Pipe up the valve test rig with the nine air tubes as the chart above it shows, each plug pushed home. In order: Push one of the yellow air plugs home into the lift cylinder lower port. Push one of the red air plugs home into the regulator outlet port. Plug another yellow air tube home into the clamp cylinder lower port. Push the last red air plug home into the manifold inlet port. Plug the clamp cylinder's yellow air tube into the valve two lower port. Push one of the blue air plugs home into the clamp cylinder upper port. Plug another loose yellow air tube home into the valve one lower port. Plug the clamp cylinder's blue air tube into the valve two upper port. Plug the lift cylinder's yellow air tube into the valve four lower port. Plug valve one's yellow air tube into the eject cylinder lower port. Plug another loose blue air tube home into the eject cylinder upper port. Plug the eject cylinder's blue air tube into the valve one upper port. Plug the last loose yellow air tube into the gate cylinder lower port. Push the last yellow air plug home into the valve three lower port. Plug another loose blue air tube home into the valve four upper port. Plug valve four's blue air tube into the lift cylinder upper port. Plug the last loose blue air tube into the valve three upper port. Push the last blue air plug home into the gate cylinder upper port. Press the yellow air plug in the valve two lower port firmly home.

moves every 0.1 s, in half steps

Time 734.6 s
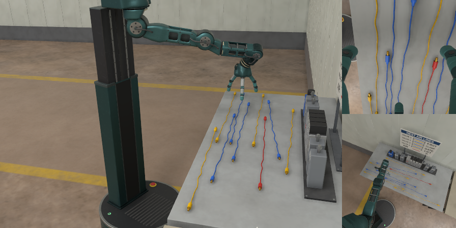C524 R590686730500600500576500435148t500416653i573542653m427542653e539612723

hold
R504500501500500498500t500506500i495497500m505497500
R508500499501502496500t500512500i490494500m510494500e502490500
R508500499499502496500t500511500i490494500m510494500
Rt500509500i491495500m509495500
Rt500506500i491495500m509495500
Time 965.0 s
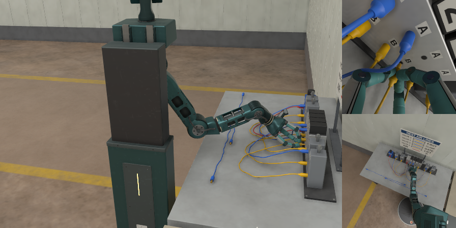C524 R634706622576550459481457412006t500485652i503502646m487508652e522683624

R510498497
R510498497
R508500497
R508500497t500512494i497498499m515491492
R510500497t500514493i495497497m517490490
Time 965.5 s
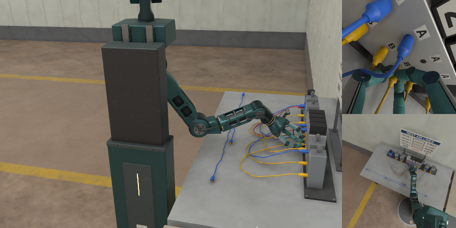C524 R636705621576550459481457412006t500485652i503502646m487508652e524682624

R513500496t500515492i494496496m518489489
Rt500516492i493496496m519489488
R508500497
hold
hold
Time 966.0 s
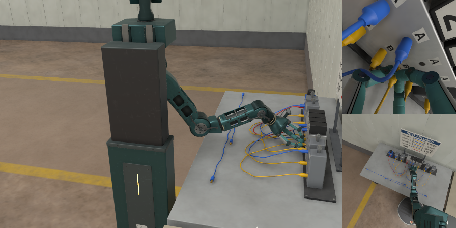C524 R637705621576550459481457412005t500485652i502501646m487507652e525681624

hold
R502502498t500514493i496497497m517490490
R500502498t500507496i502501501m510494495
Rt500495499i514508505m497502499
Rt500490500i519511506m491505500
Rt500489500i517510505m490506500
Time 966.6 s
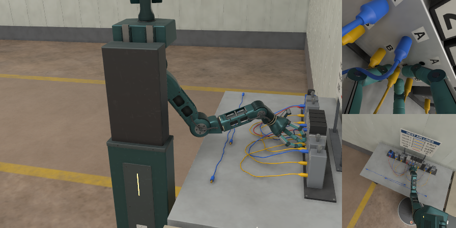C524 R637705621576550459481457412023t500479652i515509651m483510651e525681624

Rt500491501m492505501
Rt500493501i507504502m497502501
Ri508504503
Ri508505503
Ri509505503m501499500
Ri510506504
Ri511506504
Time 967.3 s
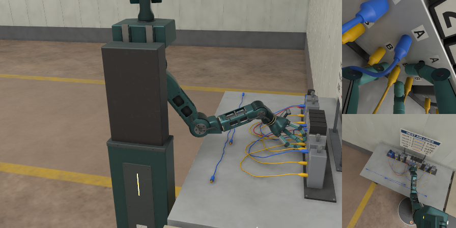C524 R636705621576550459481457412032t500473652i518510651m478513652e525682624

hold
R498502504498494498500t500498501i512507504
R493504505497488496500
R489506505495484493500t500499501i511507503
R488508502495484491500t500502500i502501501m502499500
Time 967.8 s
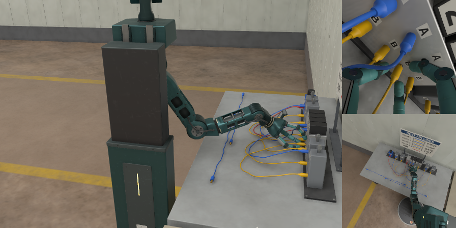C524 R635706622581546465487456411039t500473653i527515654m478513652e522683623

R488508502497484492500t500506500i495497500m504498500
R487510504497484494500i492496498m504498500
R488510502497486494500t500506500i492496499m504498500
R490508503499490494500t500506500i493496499m504498500
R494504501499494496500t500506500m504498500
